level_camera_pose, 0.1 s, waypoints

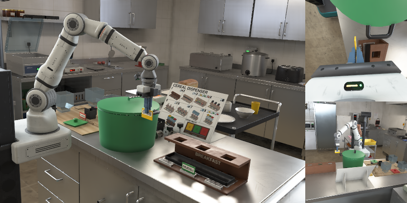R -2 395 1382, 0 100 -1, 70 1 71, 3. Base. Camera 641, 1 25 97, 100 -5 0
R499599596500600499570501571003 B500500500

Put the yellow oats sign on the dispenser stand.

R513618586501600500571499571000
